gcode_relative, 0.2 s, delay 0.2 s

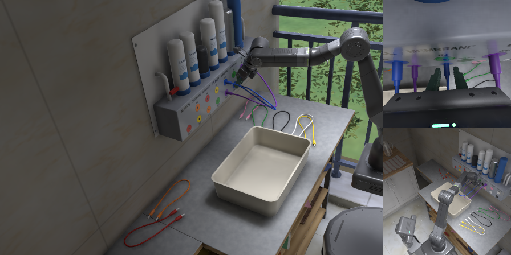R 722 99 1134, 50 -1 -86, -1 -100 1, 28. Base. Camera -15 1428 1992, 51 -64 -58, -83 -54 -13

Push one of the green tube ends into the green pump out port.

G91 G1 X-11.9 Y-10.8 Z24.6 A-2.9 B-3.1 C0.6 S28.5
